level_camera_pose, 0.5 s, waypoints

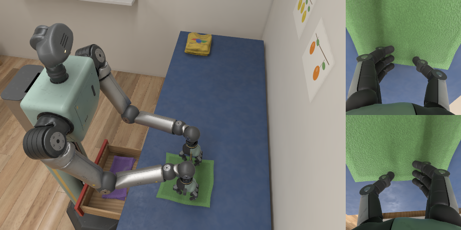R 72 1250 538, 4 100 -1, 99 -4 -17, 40, tips 0 -30 145, 23 28 147, 0 28 147, -23 28 147. L 104 1248 728, 3 100 -1, -99 3 17, 41, tips 0 30 145, 23 -28 147, 0 -28 147, -23 -28 147. Base. Camera 2071, 0 77 64, 100 0 0
R518812385504600499599496483040t500500500i500500500m500500500r500500500 L526812432503600499401503517041t500500500i500500500m500500500r500500500 B500500500

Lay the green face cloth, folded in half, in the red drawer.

R517817385502600500599497483040 L526817432502600499402503518041
